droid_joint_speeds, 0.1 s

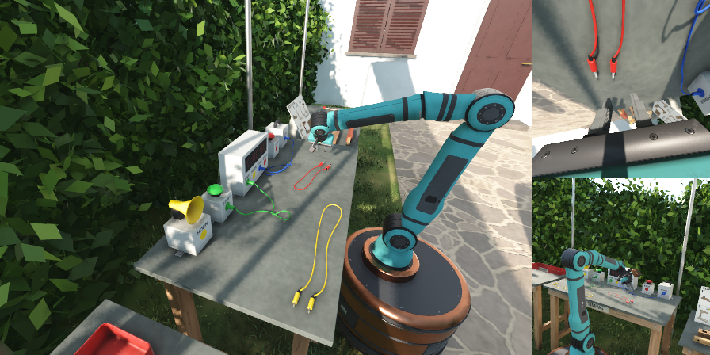R joints -1 -15 123 -40 75 102, 496 -133 105, 2 -62 -78, 100 2 1, 32. Camera 291 1038 618, 34 -79 -51, -91 -41 1

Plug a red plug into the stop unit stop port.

[-0.15, 0.01, 0.11, 0.06, 0.32, 0.55, 0.71]
